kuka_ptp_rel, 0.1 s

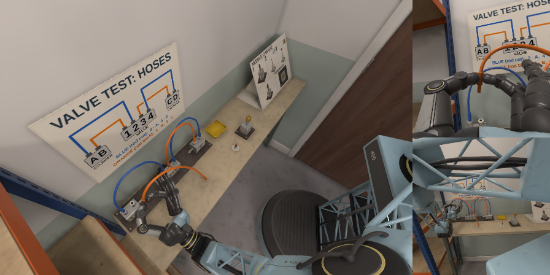R joints -50 79 -23 87 65 -92 97, 857 294 233, 83 -26 49, -21 -96 -16, 4, tips 0 -15 159, 30 94 176, 0 12 160, -30 94 177. Torso joints 618. Camera 624 401 831, 16 -55 -82, -96 -30 1

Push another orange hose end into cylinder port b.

PTP_REL {A1 0.64, A2 0.65, A3 -0.21, A4 -1.15, A5 -1.24, A6 1.48, A7 -0.87}
GRIP(0.0)
